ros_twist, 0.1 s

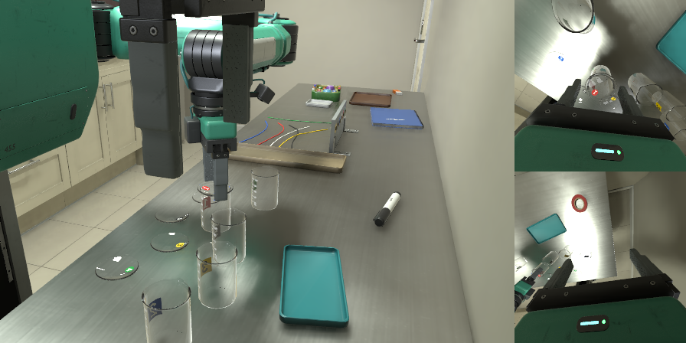R 602 -344 289, 0 0 -100, 0 -100 0, 110. L 457 15 81, 0 0 -100, 57 -82 0, 72. Camera 720 -610 373, -27 89 -37, 95 30 2

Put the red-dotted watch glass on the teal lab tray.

right_twist: {linear: {x: 0.000, y: 0.000, z: 0.000}, angular: {x: 0.00, y: 0.00, z: 0.00}}
right_gripper: {position: 0.110}
left_twist: {linear: {x: 0.000, y: 0.000, z: 0.000}, angular: {x: 0.00, y: 0.00, z: 0.00}}
left_gripper: {position: 0.069}
